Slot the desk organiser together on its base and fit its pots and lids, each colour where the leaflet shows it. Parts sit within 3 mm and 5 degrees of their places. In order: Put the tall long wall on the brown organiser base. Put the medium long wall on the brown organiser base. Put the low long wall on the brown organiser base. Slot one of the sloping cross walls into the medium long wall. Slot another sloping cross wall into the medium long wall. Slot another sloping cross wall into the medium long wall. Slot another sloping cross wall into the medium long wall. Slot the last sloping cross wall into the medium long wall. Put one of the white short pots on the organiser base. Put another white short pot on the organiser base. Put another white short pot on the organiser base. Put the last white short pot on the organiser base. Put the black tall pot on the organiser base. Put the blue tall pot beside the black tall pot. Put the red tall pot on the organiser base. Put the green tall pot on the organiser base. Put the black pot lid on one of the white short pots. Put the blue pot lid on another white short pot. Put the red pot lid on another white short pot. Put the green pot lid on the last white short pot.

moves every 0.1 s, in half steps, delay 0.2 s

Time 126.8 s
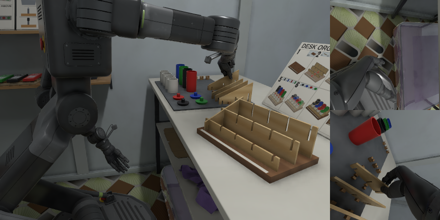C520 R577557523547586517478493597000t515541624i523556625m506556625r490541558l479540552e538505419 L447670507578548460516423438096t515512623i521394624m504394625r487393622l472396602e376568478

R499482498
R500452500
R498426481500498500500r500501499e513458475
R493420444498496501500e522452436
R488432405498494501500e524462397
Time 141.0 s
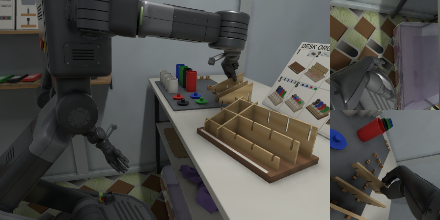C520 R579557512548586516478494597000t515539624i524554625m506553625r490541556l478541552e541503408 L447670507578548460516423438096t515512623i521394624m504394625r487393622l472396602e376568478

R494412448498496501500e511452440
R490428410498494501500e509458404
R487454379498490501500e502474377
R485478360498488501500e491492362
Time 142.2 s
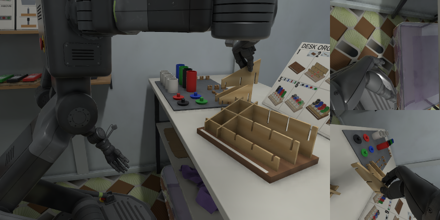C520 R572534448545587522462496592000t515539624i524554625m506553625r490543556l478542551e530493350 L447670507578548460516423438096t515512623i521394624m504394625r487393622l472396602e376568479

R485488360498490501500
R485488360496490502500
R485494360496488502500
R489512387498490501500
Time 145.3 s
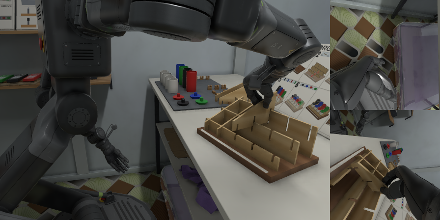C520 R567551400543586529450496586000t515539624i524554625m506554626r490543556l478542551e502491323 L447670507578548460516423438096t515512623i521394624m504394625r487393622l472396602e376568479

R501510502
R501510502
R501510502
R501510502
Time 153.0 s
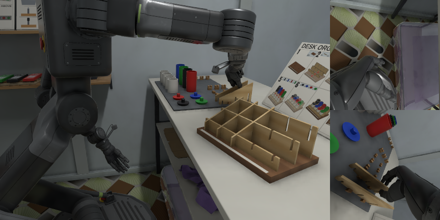C520 R581565501548586516478494597016t515531624i524562626m507562625r490540566l479539560e542503400 L447670507578548460516423438096t515512623i521394624m504394625r487393622l472396602e376568479

Rt500504500i500494500m500495500
Rt500504500i500494499m500495500
Rt500499500i500498499m500495500
Rm500495500
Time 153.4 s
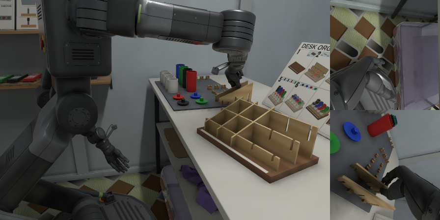C520 R581565502548586516478494597004t515536624i524555626m507557625r490540566l479539560e542504400 L447670507578548460516423438096t515512623i521394624m504394625r487393622l472396602e376568479

Rt500506498i499497499m500499499
Rt501514496i498494498m499498498r500500498l500500498
Rt502520493i498491497m499496496r500500497l501500497
R500496500m499493496
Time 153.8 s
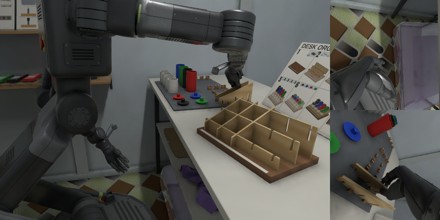C520 R581565501548586516478494597003t515535625i524553625m507553625r490540566l479539560e542504400 L447670507578548460516423438096t515512623i521394624m504394625r487393622l472396602e376568479

R500484500i497490496r500500497l501501497
R500470500r500500497e503480497
R500462500l500500498e505474496
R498464501r500500497l500500498
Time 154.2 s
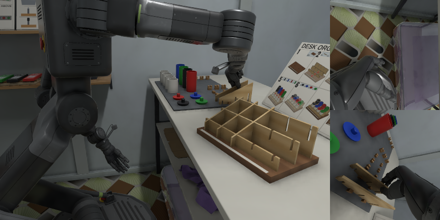C520 R581564501548586516478494597000t515539624i524553626m506554624r490540563l479539557e542503400 L447670507578548460516423438096t515512623i521394624m504394625r487393622l472396602e376568479

R498476501
Rr500501497l500501498
R500498500
hold
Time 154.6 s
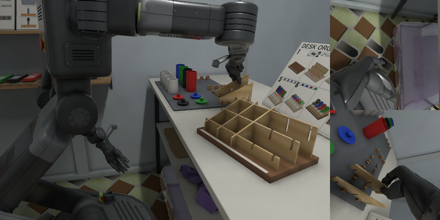C520 R581558501548586516478494597000t515539624i523553626m506554624r490540559l479540554e542499399 L447670507578548460516423438096t515512623i521394624m504394625r487393622l472396602e375568478

Rt502516494r499501498l500501498
R500482500
R500456500
R498428486500498500500r500502499
R497412460
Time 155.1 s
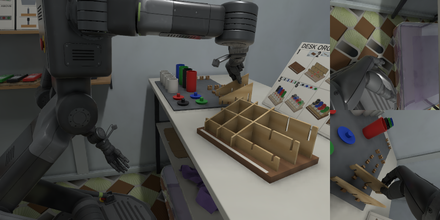C520 R581557501548586516478494597000t515539624i523553626m506554624r490541556l478541551e543499399 L447670507578548460516423438096t515512623i521394624m504394625r487393622l472396602e375568478

R495420425498494501500e498460422
R494450393498492501500e490476395
R491478372499492503500e482492381
R492488365499492503500
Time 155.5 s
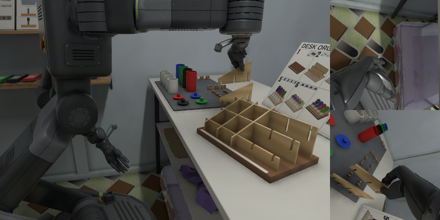C520 R581541494547586517476494597000t515539624i523553626m506554624r490543556l478542551e543492389 L447670507578548460516423438096t515512623i521394624m504394625r487393622l472396602e375568478

R490486366499490503500
R490486366497490503500
R490486366497490503500
R492486365499492503500
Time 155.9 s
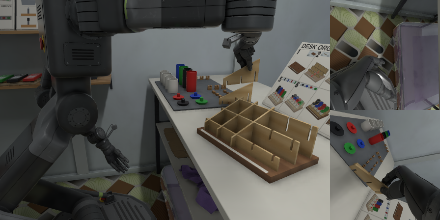C520 R579537468546587520470494595000t515539624i523553626m506554624r490543556l478542551e537491365 L447670507578548460516423438096t515512623i521394624m504394625r487393622l472396602e376568479

R491486368499492503500
R491486368497490503500
R491486368497490503500
R493486367497490503500
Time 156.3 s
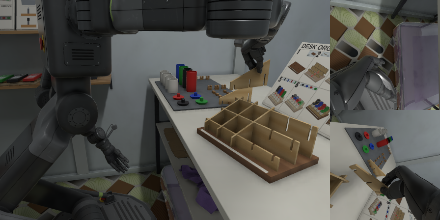C520 R577534440544587522465494593000t515539624i523553626m506554624r490543556l478542551e526493344 L447670507578548460516423438096t515512623i521394624m504394625r487393622l472396602e376568479

R493486367498492501500
R494486369498492501500
R493494372497490503500
R494506374497490503500
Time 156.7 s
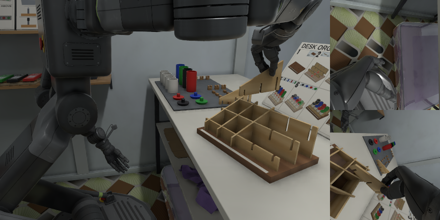C520 R575531413541588524459495591000t515539624i523553626m506554624r490543556l478542551e512492330 L447670507578548460516423438096t515512623i521394624m504394625r487393622l472396602e376568479

R495526401t501516494e465502476
R499550448499498503500e484504488
R501550487e499504498
R503528501e504500500
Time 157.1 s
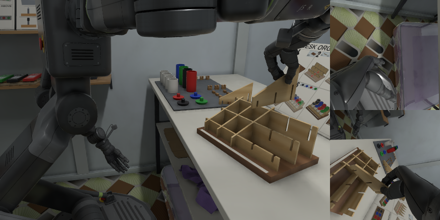C520 R574532388539588526454495588000t514539624i523553626m506554624r490543556l478542551e501491323 L447670507578548460516423438096t515512623i521394624m504394625r487393622l472396602e376568479

Re500500500
hold
R499500503
hold
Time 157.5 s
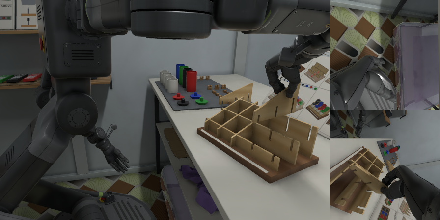C520 R574539386538589526453494588000t514539624i523553626m506554624r490543556l478542551e501491322 L447670507578548460516423438096t515512623i521394624m504394625r487393622l472396602e375568479

R502512504500502500500
R502524504
R499534503502502499500
R499538503
